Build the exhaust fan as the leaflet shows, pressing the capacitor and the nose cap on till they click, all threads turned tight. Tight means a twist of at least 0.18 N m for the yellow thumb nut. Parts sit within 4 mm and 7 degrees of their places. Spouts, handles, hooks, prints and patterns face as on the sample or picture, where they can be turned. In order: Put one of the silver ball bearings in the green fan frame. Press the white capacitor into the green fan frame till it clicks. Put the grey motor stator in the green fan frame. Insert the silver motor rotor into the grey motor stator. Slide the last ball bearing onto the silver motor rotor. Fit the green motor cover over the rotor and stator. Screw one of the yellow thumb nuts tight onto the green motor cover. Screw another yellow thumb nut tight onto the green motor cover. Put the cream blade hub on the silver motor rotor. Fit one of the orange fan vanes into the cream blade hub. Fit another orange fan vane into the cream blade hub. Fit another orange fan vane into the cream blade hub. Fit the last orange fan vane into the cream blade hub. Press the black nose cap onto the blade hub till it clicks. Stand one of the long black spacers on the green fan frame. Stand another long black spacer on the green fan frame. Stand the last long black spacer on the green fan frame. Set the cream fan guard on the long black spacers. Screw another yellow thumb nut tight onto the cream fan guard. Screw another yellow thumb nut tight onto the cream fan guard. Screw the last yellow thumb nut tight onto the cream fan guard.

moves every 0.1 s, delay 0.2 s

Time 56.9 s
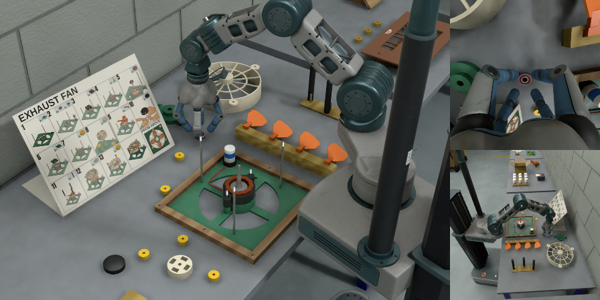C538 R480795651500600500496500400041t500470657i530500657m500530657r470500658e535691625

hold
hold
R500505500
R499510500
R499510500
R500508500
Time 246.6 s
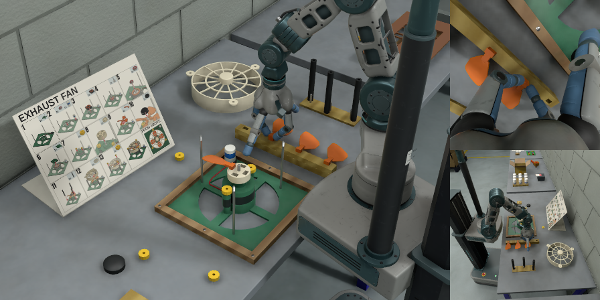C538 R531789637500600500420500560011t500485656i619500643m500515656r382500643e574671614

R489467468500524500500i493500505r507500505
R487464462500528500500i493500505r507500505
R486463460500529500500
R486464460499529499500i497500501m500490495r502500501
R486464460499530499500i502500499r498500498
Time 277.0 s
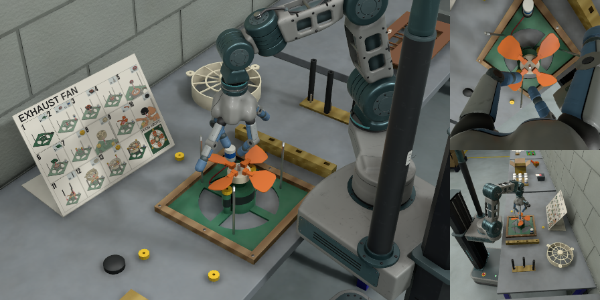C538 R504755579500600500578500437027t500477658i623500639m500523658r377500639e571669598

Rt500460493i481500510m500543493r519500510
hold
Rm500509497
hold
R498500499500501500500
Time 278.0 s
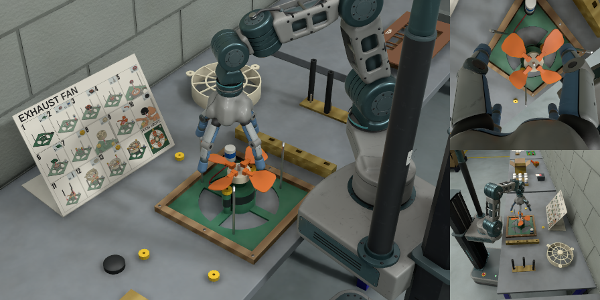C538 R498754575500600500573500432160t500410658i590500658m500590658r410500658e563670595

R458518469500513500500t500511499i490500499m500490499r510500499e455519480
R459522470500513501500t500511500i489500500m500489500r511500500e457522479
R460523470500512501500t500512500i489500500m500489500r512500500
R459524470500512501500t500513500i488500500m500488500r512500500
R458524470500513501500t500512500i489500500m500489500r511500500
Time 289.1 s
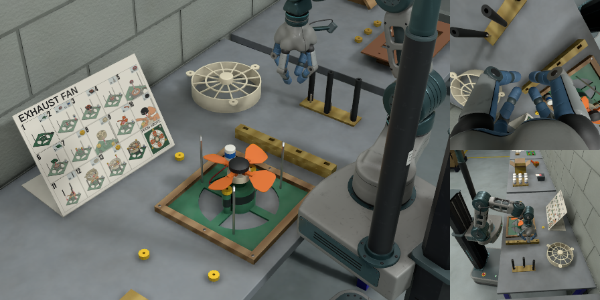C538 R547756663500600499436499423029t500476657i524500657m500524657r476500657e595670615

R525504551501516500500
R524507549501515499500
R519510539501512499500
R513512528501509500500
R506508515
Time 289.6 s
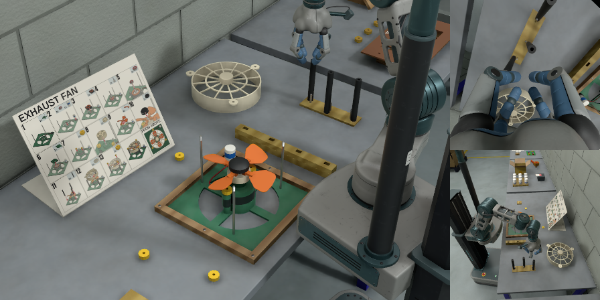C538 R560758687500600499419500442029t500476657i524500657m500524657r476500657e594675626

hold
hold
hold
R500500500
hold
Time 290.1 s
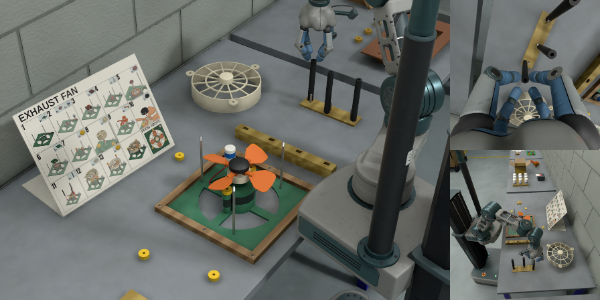C538 R563761695500600500414500448029t500476657i524500657m500524657r476500657e593678632

hold
R500508500e502504502
R500516500
R500517500
R500513500
R500507500
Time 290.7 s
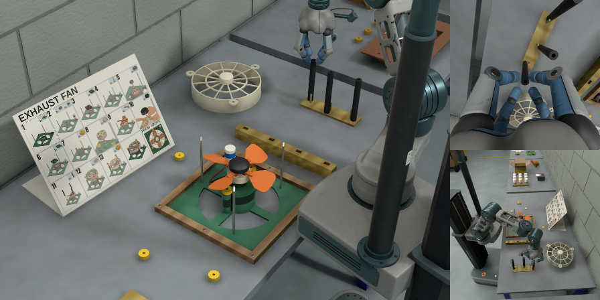C538 R563764695500600500414500448029t500476657i524500657m500524657r476500657e593679632

hold
R500500500
hold
Rt500504500i496500500m500495500r505500500
hold
Rt500504500i496500500m500495500r505500500
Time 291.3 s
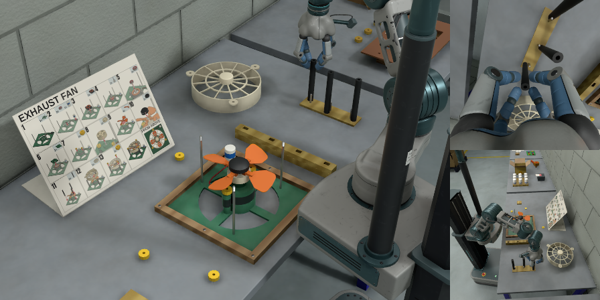C538 R563768695500600500414500448029t500476657i524500657m500524657r476500658e593680633

Rt500504500i495500500m500495500r505500500
Rt500504500m500495500r505500500
Rt500504500i495500500m500495500r505500500
Rt500505500i495500500m500495500r505500500
Rt500503498i495500497m500495497r506500497
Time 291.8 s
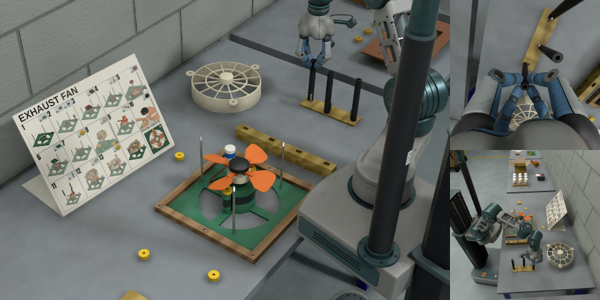C538 R563768695500600500414500448016t500482657i518500657m500517658r483500658e593680633

Rt500509495i485500492m500485491r516500491
Rt500515491i476500485m500475484r525500484
Rt500516491i475500484m500474484r526500483
Rm500475484
hold
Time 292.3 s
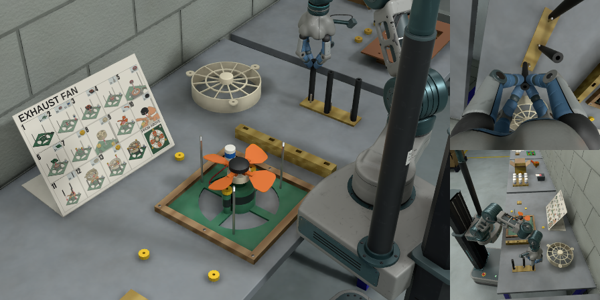C538 R563768695500600500414500448010t500485656i515500657m500514657r486500657e593680633

hold
R500489500
R499477499
R497472497500501500500
R494472493
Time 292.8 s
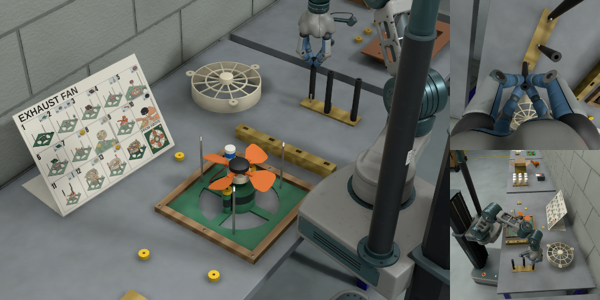C538 R563765695500600500414500448010t500485656i515500657m500514657r486500657e593679633

R484474482500502500500
R474475470500504500500
R468477462500505500500
R466479460499505500500
R466481459499505500500
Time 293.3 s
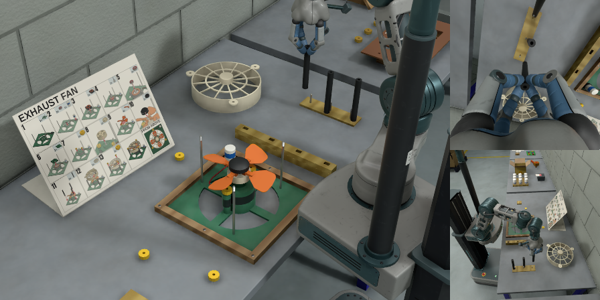C538 R555751685500600501412500452010t500485656i515500657m500514657r486500657e593674626

R465483459499504500500
R465484459499504500500
R465484459499505500500
R464485459500505500500e492499490
R464485458500505500500
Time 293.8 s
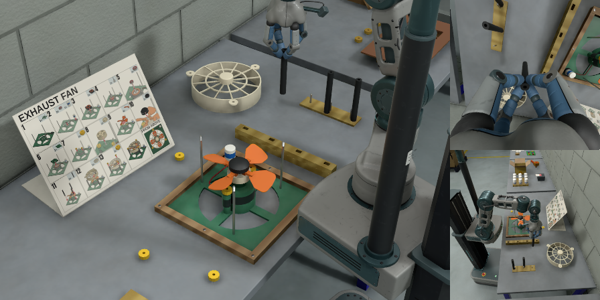C538 R537741663500600500408500460010t500485656i515500657m500514657r486500657e589669615

R465486458499505500500
R464487459499505500500
R464488459499505500500
R465487458500505500500
R465488458500505500500
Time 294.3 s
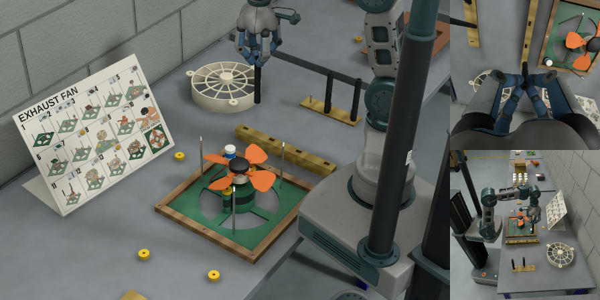C538 R518734641500600500405500469010t500485656i515500657m500514657r486500657e583668610

R464490458499505500500
R464491458499505500500
R464491459500505500500
R464494458500505500500e468505492
R465497459500505501500e468506491
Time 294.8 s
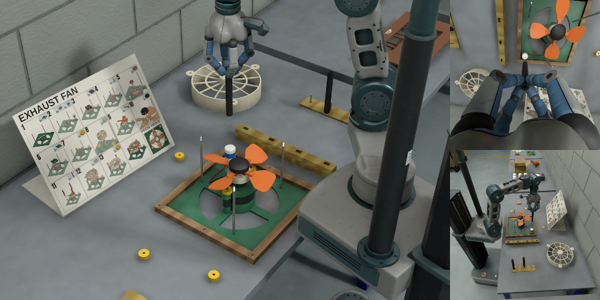C538 R499728619501600500402500478010t500485656i515500657m500514657r486500657e571668606

R471501466500504501500e473506491
R479504475500503501500e479505492
R489504487e488504494
R497502496e497504498
Re501500500
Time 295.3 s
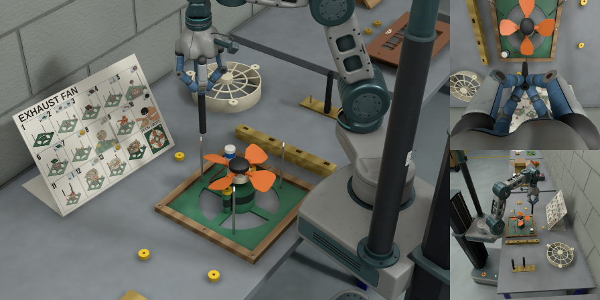C538 R484728601500600500401500486010t500485656i515500657m500514657r486500657e556671601

R501499501
hold
hold
hold
R500500500
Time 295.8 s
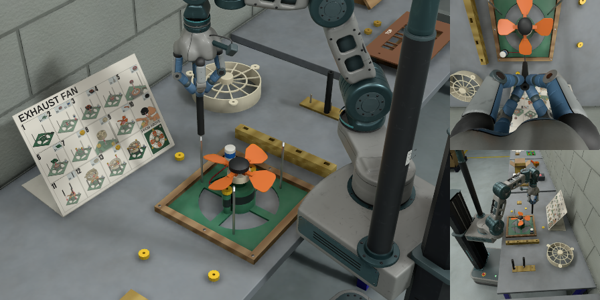C538 R484728601500600500401500486010t500485656i515500657m500514657r486500657e555672601

hold
R499502501
R498505502
R498508502
R500508500e501501503
Re501499503
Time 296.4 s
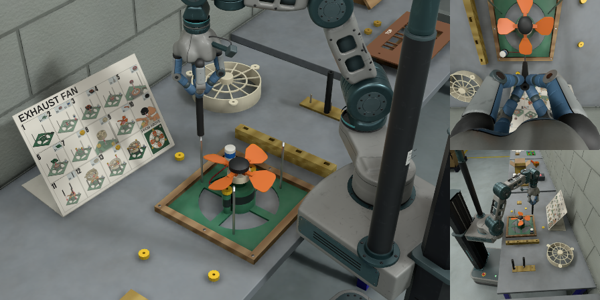C538 R483729601500600500401500486010t500485656i515500657m500514657r486500657e555672601

R500501500
hold
hold
R501502500
R501505500
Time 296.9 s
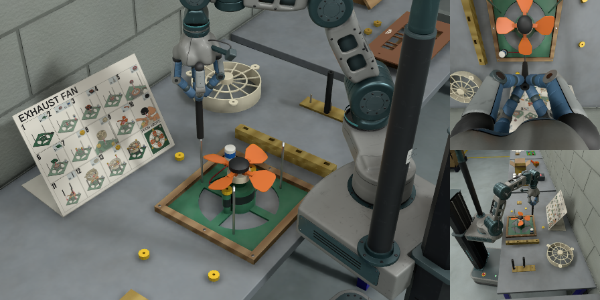C538 R483731601500600500401500486010t500485656i515500657m500514657r486500657e555672602

R501508500
R500508500
R500505500
R500502500
hold
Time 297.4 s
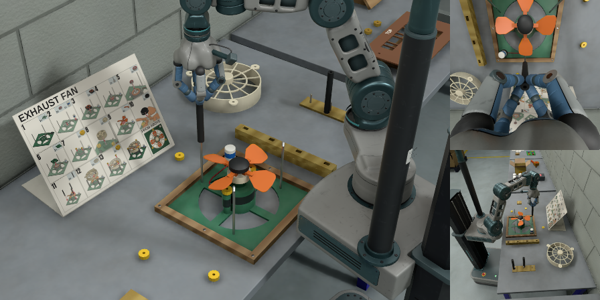C538 R483734601500600500401500486010t500485656i515500657m500514657r486500657e555673602

hold
R500512500
R500525499
R501537500
R501543500
R501547500
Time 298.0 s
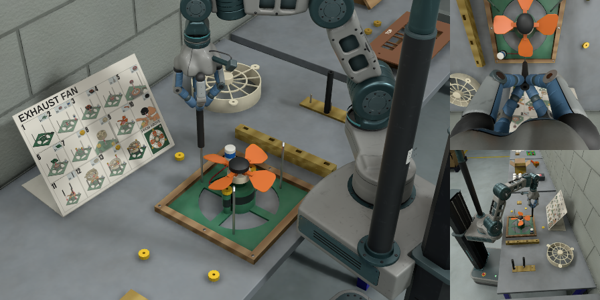C538 R483740601500600500401500486010t500485656i515500657m500514657r486500657e555673602

R501546499
R501538499500500500500
R501529500
R500519500
R500512500
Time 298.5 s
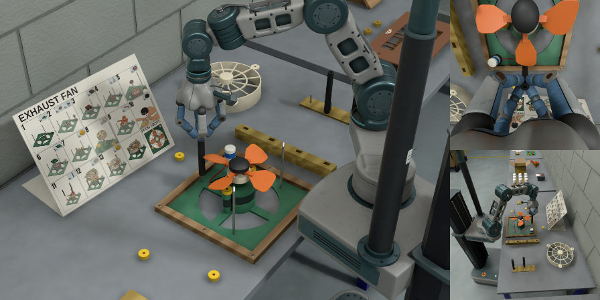C538 R484764601500600500401500486010t500485656i515500657m500514657r486500657e552677602

Rt500514492r526500483
hold
R500501500
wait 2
R500500500t500507496i487500493m500487493r514500492
Rt500500501i501500500m500501500r500500501
Rt500498500i502500500m500502500r498500500
Rt500496500i504500500m500504500r496500500
Rt500496499r496500499
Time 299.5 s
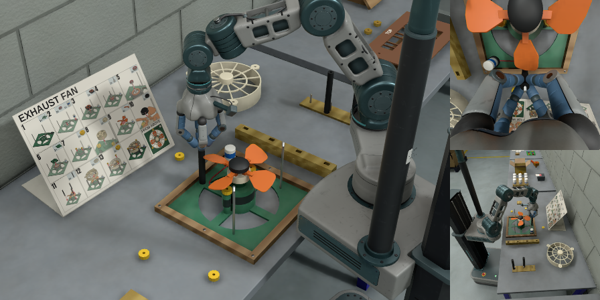C538 R484768601500600500401500486012t500484656i516500657m500515657r485500657e551678602

hold
Rt500499500i502500500m500504500r496500500
R500493500t500499501i502500500
R500483500t500499501
R502477501t500499501
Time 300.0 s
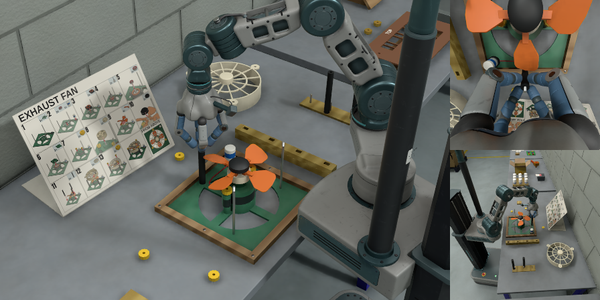C538 R484768601500600500401500486021t500479656i520500657m500520657r480500657e551677602

R503476503t500498500i502500500m500502500r498500500
R512479511t500497500i503500500m500503500r497500500
R524483522
R535488530
R540491533
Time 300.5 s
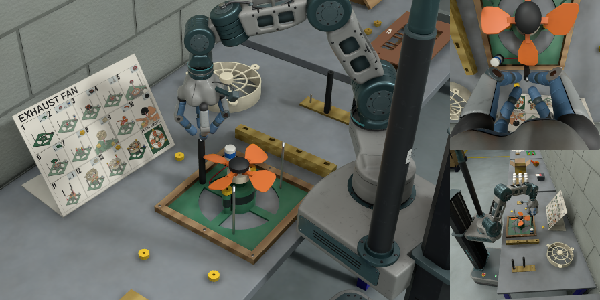C538 R486758602500600500401500486027t500477657i523500657m500523657r477500657e556674602

R541494534
R541495535
R540497536
R540498535
R540498535e529500502
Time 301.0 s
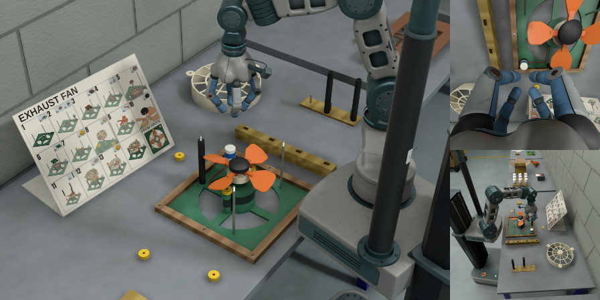C538 R506754620500600500401500486030t500476657i524500657m500524657r476500657e575670606

R541498535
R541499535
R540500535
R540502535
R541502535
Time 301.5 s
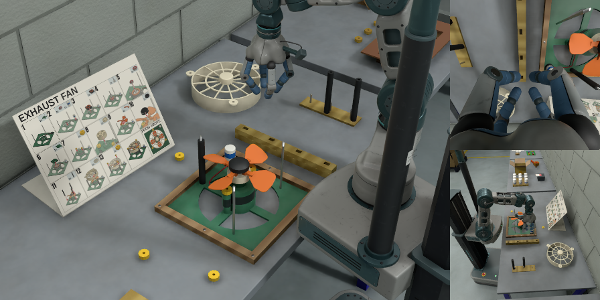C538 R528753639500600500401500486030t500476657i524500657m500524657r476500657e590668607

R541502535
R540503535
R540504535
R540505535
R540507534
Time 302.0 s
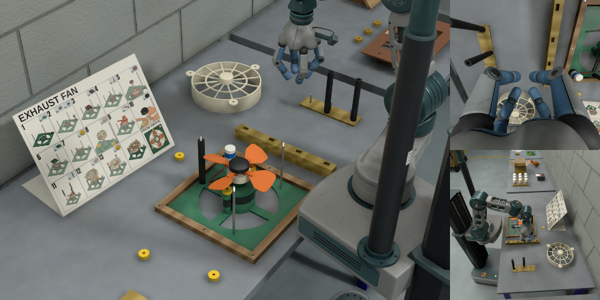C538 R549754657500600500401500486030t500476657i524500657m500524657r476500657e599668609

R540509534
R534511529
R526513522e507508512
R515510513
R506505505
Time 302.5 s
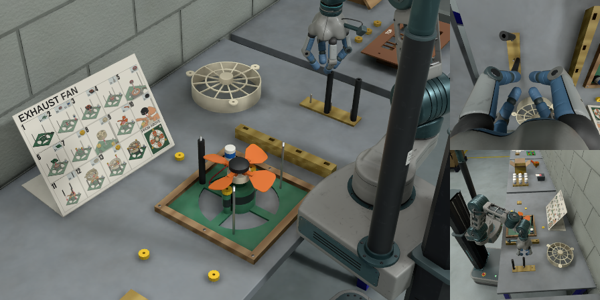C538 R570758675500600499401500486030t500476657i524500657m500524657r476500657e603670615

hold
hold
hold
hold
R500501499
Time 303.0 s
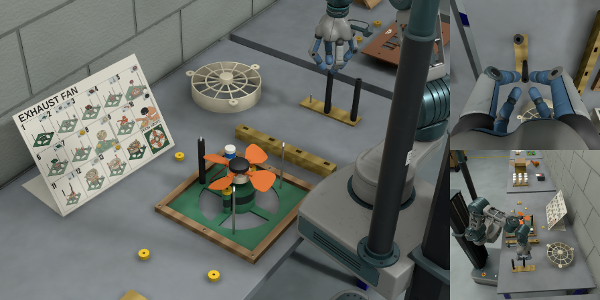C538 R574761679500600500401500486030t500476657i524500657m500524657r476500657e604672618

R500508500
R500515500
R500517500
R500513500
R500508499
hold
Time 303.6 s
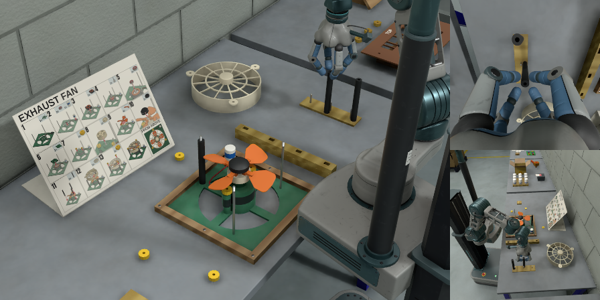C538 R574766679500600500401500486030t500476657i524500657m500524657r476500657e603673619

hold
hold
Rt500504500i496500500m500496500r505500500
hold
Rt500504500m500496500r505500500
Rt500504500i496500500m500496500r505500500
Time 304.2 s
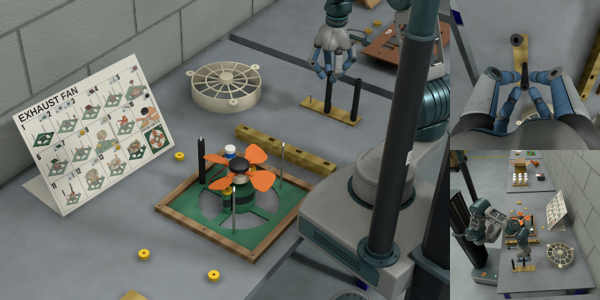C538 R574768678500600500401500486025t500478657i522500657m500522657r479500657e603673620

Rt500504500i496500500m500496500r505500500
Rt500504500m500496500r505500500
Rt500504500i496500500m500496500r505500500
Rt500505500i499500500m500496500r501500500
Rt500503498i496500498m500496498r505500497
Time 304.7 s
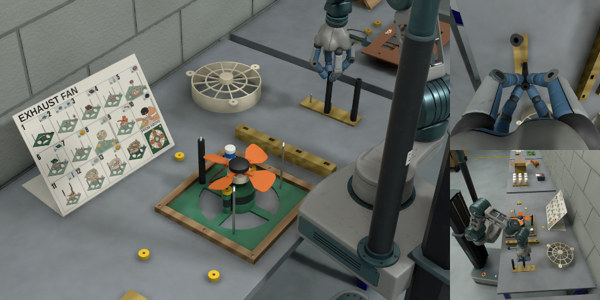C538 R574768678500600500401500486015t500483657i518500657m500517657r484500658e603673620

Rt500508495i486500492m500486492r516500491
Rt500514491i477500486m500477485r525500485
Rt500516491i475500485m500475484r526500484
hold
hold
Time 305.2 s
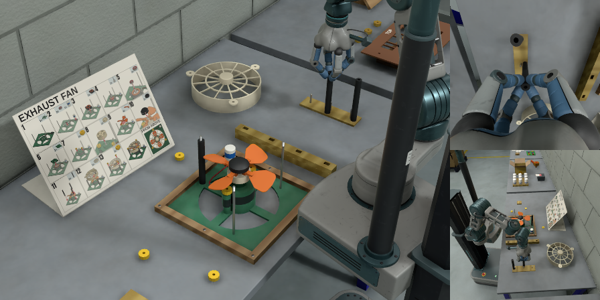C538 R574768678500600500401500486010t500486656i516500656m500515656r487500657e603673620

R500489500
R500478500
R498472498
R496473493
R488475480
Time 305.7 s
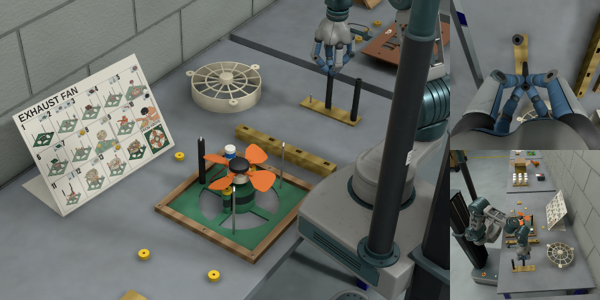C538 R574760678500600500401500486010t500486656i516500656m500515656r487500657e604672617

R481478466
R476480457
R475482455
R474483454
R474484454
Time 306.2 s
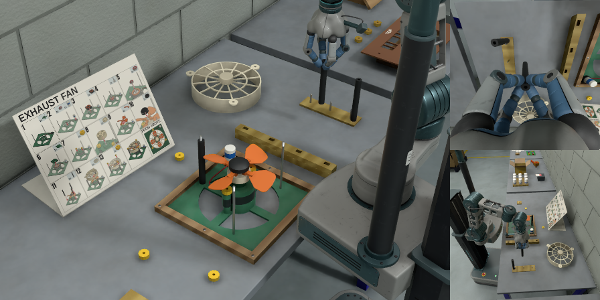C538 R565750663500600501401500486010t500486656i516500656m500515656r487500657e606668607

R473484453
R473484453
R473484454
R474484454
R474484454
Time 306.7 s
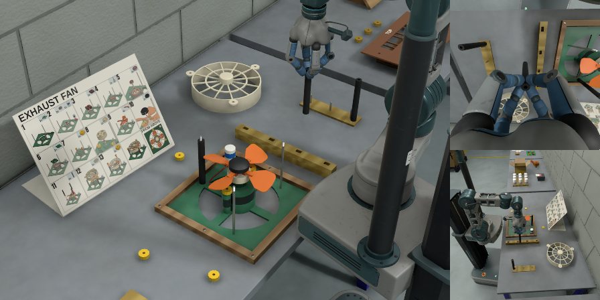C538 R551741639500600501401500486010t500486656i516500656m500515656r487500657e610666598

R474484453
R473484453
R473484453
R473484454e481498505
R473485454
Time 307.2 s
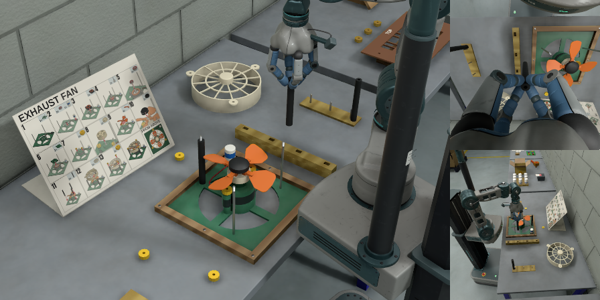C538 R538732614500600501401500486010t500486656i516500656m500515656r487500657e609666599

R473490452
R471495452
R471498452
R473499452
R473499452
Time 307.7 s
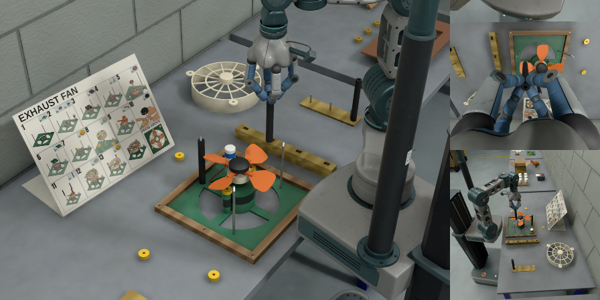C538 R524727589500600501401501486010t500486656i516500656m500515656r487500657e596666602

R472499452
R472499451
R473500453
R478503462
R485506473
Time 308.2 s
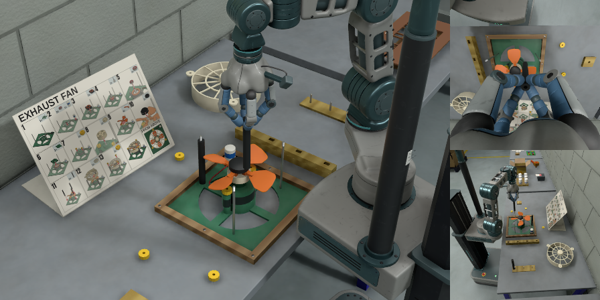C538 R508726561501600501401501486010t500486656i516500656m500515656r487500657e571668595

R492504486
R497501495
R500500500
hold
hold
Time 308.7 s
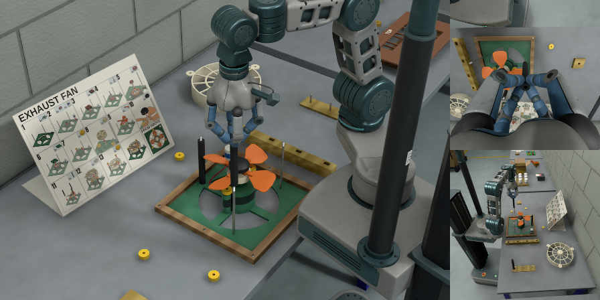C538 R504728553500600500401500486010t500486656i516500656m500515656r487500657e565669591

hold
R499503501
R499505502
R499507502
R500508500
hold
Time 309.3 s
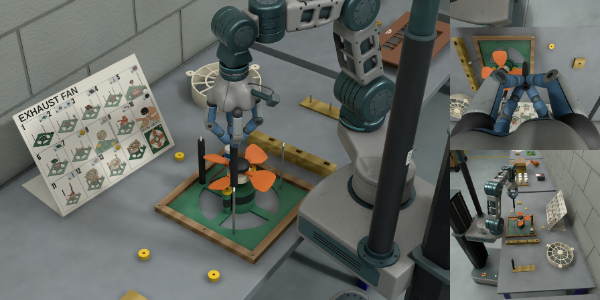C538 R504729554500600500401500486010t500486656i516500656m500515656r487500657e565669591

R500502500
hold
hold
R500502500
R500505500
R500507500
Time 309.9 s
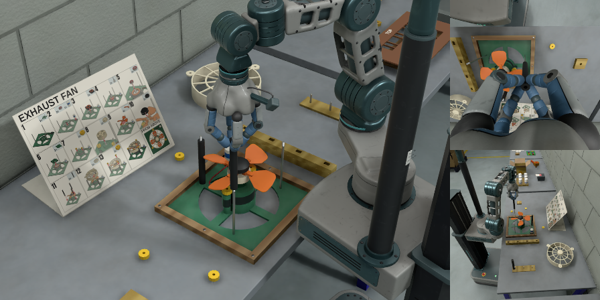C538 R503731554500600500401500486010t500486656i516500656m500515656r487500657e565669591

R500508500
R500505500
R500502500
hold
hold
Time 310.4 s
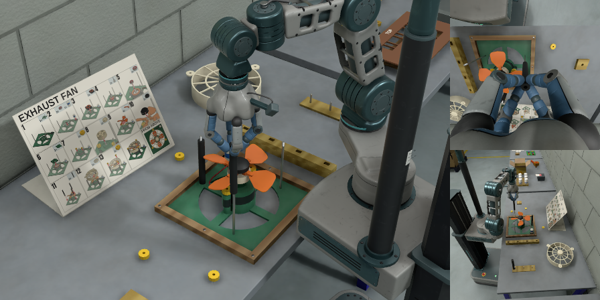C538 R503735554500600500401500486010t500486656i516500656m500515656r487500657e565669591

R501512500
R501525500
R501537500
R500543500e498507494
R501547500
